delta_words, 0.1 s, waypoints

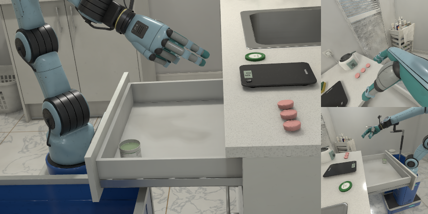R 39 388 1122, 74 61 28, 36 -1 -93, 113, tips 18 -10 148, 28 120 149, 7 121 149, -12 48 79, -25 46 71. Camera 724, -4 43 90, 100 9 0

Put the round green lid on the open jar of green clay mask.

R right 24 down 8 away 30 tipnear 7 ccw 1 tipleft 10 close 2t500501500i500499500m500499500r500500501l500500499
